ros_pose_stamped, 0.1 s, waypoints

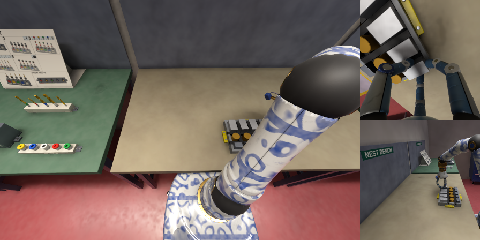R 360 -285 910, -1 4 -100, 53 -85 -4, 30, tips 0 -23 147, 18 11 146, -22 13 147. Base. Head 0 55. Camera 12 151 1417, 57 0 -82, 0 -100 0
pose: {position: {x: 0.3595, y: -0.2847, z: 0.9103}, orientation: {x: -0.962, y: -0.273, z: 0.001, w: 0.020}}
gripper: {position: 0.0301}
thumb: {thumb_x: 0.0000, thumb_y: -0.0230, thumb_z: 0.1472}
index: {index_x: 0.0178, index_y: 0.0105, index_z: 0.1458}
middle: {middle_x: -0.0218, middle_y: 0.0133, middle_z: 0.1471}
base: {forward: 0.0000, left: 0.0000, turn_left: 0.000}
head: {pan: 0.001, tilt: 0.961}

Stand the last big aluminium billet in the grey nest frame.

pose: {position: {x: 0.3599, y: -0.2845, z: 0.9093}, orientation: {x: -0.962, y: -0.273, z: 0.007, w: 0.026}}
gripper: {position: 0.0158}
thumb: {thumb_x: 0.0000, thumb_y: -0.0215, thumb_z: 0.1468}
index: {index_x: 0.0173, index_y: 0.0100, index_z: 0.1458}
middle: {middle_x: -0.0203, middle_y: 0.0113, middle_z: 0.1466}
base: {forward: -0.0001, left: -0.0006, turn_left: 0.000}
head: {pan: -0.002, tilt: 0.960}
